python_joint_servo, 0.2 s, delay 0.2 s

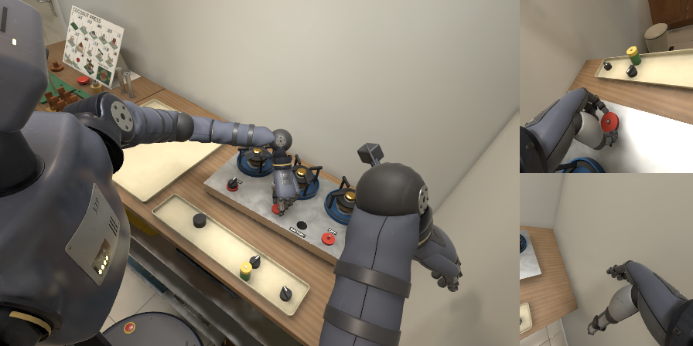R joints 85 18 -57 90 49 -103 55, 607 -59 432, 0 0 -100, 100 0 0, 96, tips 15 -12 123, 21 106 124, 4 106 125, -13 107 122, -28 104 102. L joints 24 51 -25 82 90 -77 -72, 490 336 86, 0 0 -100, -22 98 0, 23, tips 16 -21 124, 15 -73 125, 6 -44 67, -10 -41 59, -21 -40 54. Torso joints 823. Base. Camera 323 -285 871, 10 70 -71, 99 -6 9
right.servo_j([1.486, 0.322, -0.992, 1.571, 0.863, -1.805, 0.955])
right.gripper.move(0.096)
right.move_thumb(0.015, -0.012, 0.123)
right.move_index(0.021, 0.106, 0.124)
right.move_middle(0.004, 0.106, 0.125)
right.move_ring(-0.013, 0.107, 0.122)
right.move_little(-0.028, 0.104, 0.102)
left.servo_j([0.420, 0.889, -0.435, 1.439, 1.566, -1.342, -1.263])
left.gripper.move(0.023)
left.move_thumb(0.016, -0.021, 0.124)
left.move_index(0.015, -0.073, 0.125)
left.move_middle(0.006, -0.044, 0.067)
left.move_ring(-0.010, -0.041, 0.059)
left.move_little(-0.021, -0.040, 0.054)
torso.move(0.823)
base.move(0.000, 0.000, 0.000)

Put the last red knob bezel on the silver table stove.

left.servo_j([0.413, 0.876, -0.441, 1.418, 1.558, -1.330, -1.282])
left.gripper.move(0.007)
left.move_thumb(0.016, -0.025, 0.123)
left.move_index(0.016, -0.068, 0.124)
left.move_ring(-0.010, -0.042, 0.059)
